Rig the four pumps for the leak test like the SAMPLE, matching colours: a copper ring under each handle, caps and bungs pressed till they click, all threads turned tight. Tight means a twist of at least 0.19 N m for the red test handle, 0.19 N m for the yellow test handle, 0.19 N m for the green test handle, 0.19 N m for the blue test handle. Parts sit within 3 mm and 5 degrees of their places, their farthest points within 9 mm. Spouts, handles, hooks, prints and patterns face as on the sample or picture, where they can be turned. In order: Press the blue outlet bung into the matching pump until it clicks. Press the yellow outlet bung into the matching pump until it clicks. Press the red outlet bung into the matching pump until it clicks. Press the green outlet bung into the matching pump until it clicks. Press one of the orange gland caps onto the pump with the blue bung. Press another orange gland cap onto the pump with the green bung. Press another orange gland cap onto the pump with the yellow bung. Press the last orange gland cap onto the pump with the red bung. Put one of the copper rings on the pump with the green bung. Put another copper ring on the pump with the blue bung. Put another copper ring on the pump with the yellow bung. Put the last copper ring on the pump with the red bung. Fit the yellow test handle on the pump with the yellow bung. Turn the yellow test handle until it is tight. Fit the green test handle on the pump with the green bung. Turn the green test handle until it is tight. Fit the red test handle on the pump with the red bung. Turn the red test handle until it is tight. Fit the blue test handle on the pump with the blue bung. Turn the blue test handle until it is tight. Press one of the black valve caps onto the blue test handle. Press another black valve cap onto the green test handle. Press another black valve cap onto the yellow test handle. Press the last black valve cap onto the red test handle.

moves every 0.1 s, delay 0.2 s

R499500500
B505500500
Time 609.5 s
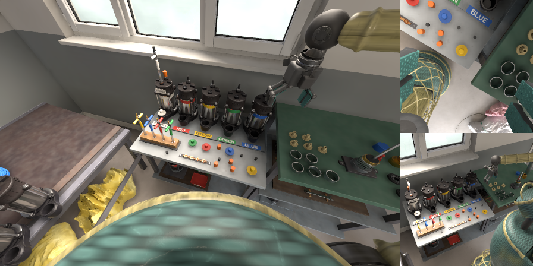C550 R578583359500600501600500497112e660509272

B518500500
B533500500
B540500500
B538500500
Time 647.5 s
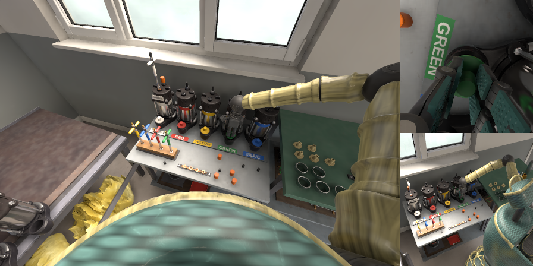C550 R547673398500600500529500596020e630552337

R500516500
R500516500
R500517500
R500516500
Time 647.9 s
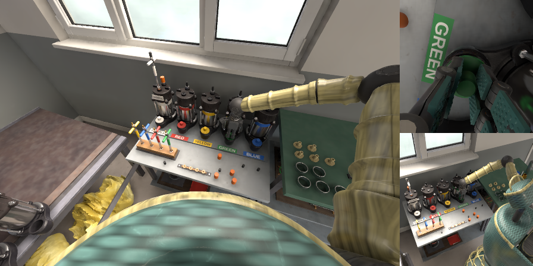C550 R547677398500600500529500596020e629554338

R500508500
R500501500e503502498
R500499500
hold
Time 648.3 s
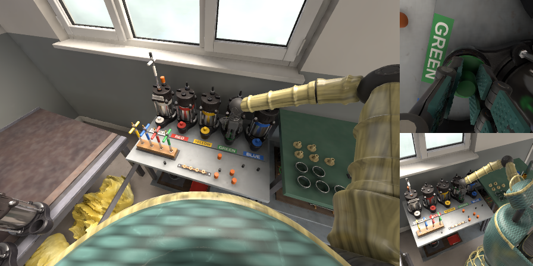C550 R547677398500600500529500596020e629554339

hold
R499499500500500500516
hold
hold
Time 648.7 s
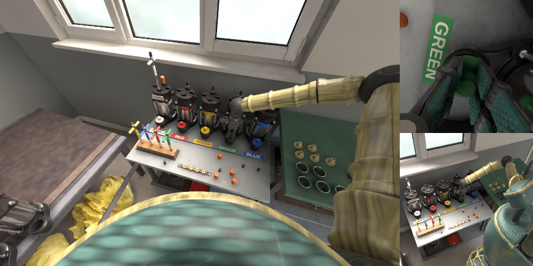C550 R547677398500600500529500596020e629554338

hold
R500500500
hold
hold
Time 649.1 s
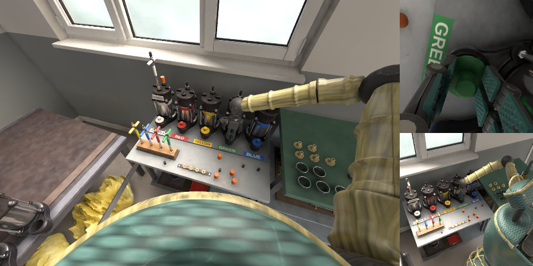C550 R547677398500600500529500596036e629554338

hold
R499493500
R499485499500501500508
R497480492500502500500
R495479483500503500500e509487491
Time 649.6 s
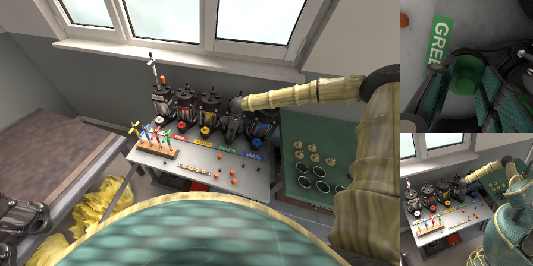C550 R547675398500600500529500596036e629553337

R493482470500509500500e510489490
R493489458500516500500e512489488
R495497449500525500500e513491487
R497503445499533500500e515498487
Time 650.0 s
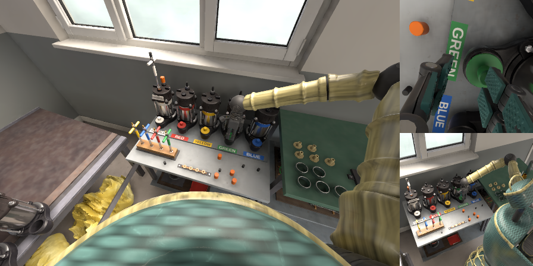C550 R545667388500600500539500592044e632548334

R500509446499538500500e515503488
R502514448499538500500e515507489
R503518449499535500500e515511490
R503521450499531500500e513516492
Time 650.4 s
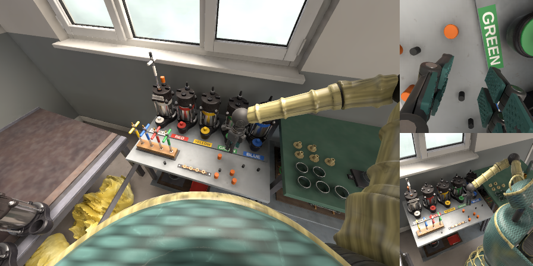C550 R544669365500600500578500563044e638546329

R503523457500523500500e510521494
R502524466500515500500
R501521480499507500500
R501517490
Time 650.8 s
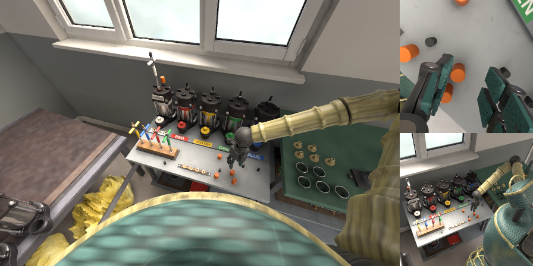C550 R546678345500600501596500527044e644553325

R500509496
R500503499500500500500
hold
hold
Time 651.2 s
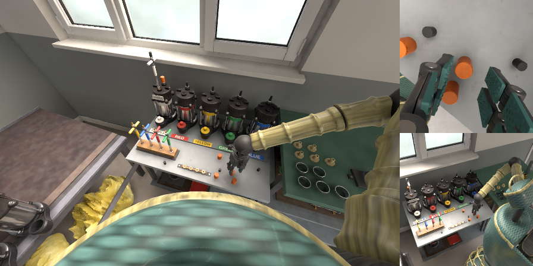C550 R546684341500600500597500523044e644558325

R498505500
R497511500
R497517500
R498519500e495514506
R499517500e497514504
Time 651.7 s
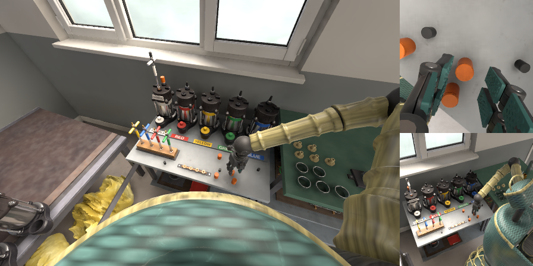C550 R546687341500600500597500523044e643560327

R500512500e498511502
R500507500
hold
hold
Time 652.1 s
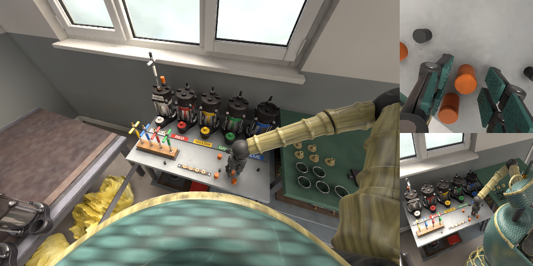C550 R545694341500600499597500523044e641565329

R499499499500500500471
hold
hold
R500500500
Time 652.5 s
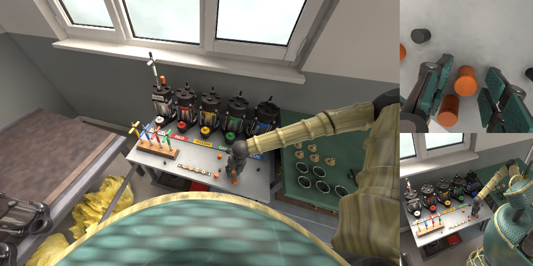C550 R545694341500600500597500523042e641565329

hold
hold
R500491500500500500490
R500481501
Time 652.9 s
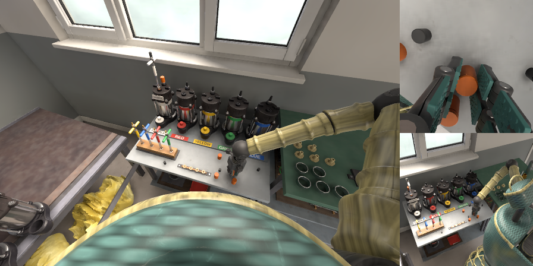C550 R545694341500600500597500523022e641565329

R501468503500498500500
R504457507500495500500e510471486
R509449513500493500500e513466480
R515446520500491500500e515465475
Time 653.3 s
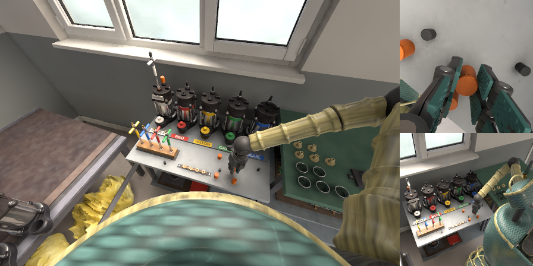C550 R546684342500600500597500525022e643559327

R519446526500488499500e516467473
R522449531499486499500e515472474
R524452534499484500500e513477475
R526454537500482500500e513483476
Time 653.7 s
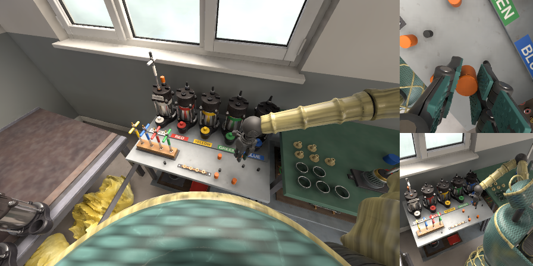C550 R551664349500600501593500537022e650545316

R527456538500481500500e510487480
R528457539500479499500e509489483
R529459540501478499500
R529461541501479499500
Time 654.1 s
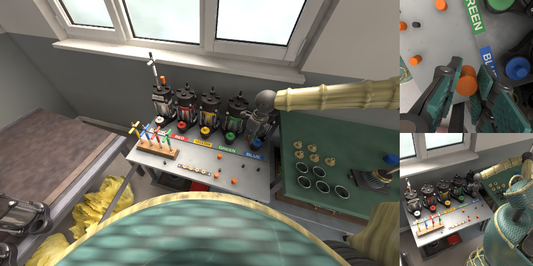C550 R564641367499600499578501563022e656537306

R530461542500480500500
R530463543500481500500e499494498
R530466544500483499500e497497503
R530468545501485499500e494496507
